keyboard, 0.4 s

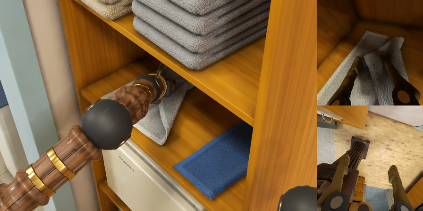R 173 737 359, 0 100 0, 63 0 -77, 100. L -20 873 1042, 17 59 79, 98 0 -21, 42. Camera 2137, -2 68 74, 100 4 0

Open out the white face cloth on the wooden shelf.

L> d10 s2 x20
